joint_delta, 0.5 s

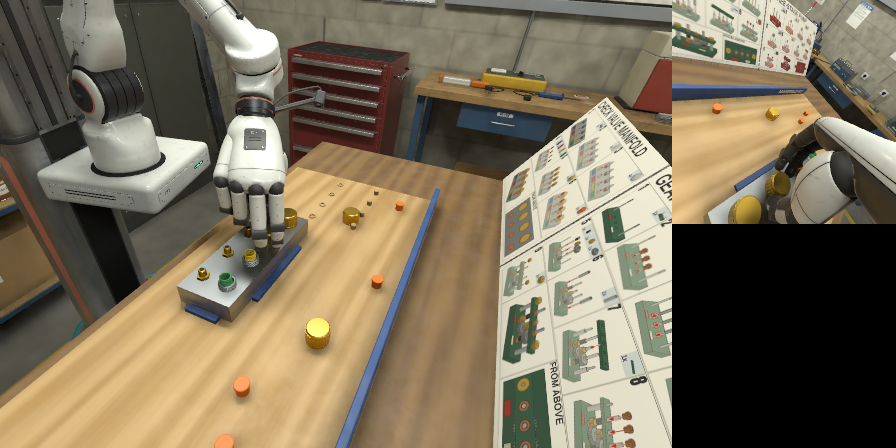R joints 16 6 123 -63 49 81, 515 -239 78, -2 0 -100, 27 -96 -1, 40, tips 22 36 177, 33 97 178, 9 97 178, -14 57 94, -30 56 85. Torso joints 514. Base. Camera 694 -722 454, -10 81 -58, 99 16 6

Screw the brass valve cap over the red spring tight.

R572446563614263264490t500505500i500495500m500495500r500500500l500500500 B500500500
